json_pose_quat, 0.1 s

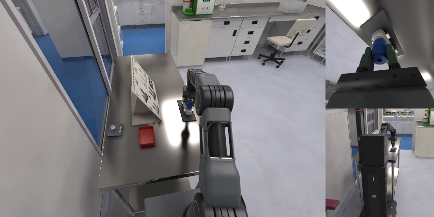R 633 -122 120, 0 -1 -100, 42 91 -1, 32. Base. Head -10 45. Camera 20 152 720, 70 -12 -71, -17 -99 0
{"arm": {"position": [0.633, -0.122, 0.120], "rotation": [0.001, -0.217, -0.976, 0.003], "gripper": 0.032}, "base": [0.000, 0.000, 0.000], "head": [-0.173, 0.786]}

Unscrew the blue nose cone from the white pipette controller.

{"arm": {"gripper": 0.047}}
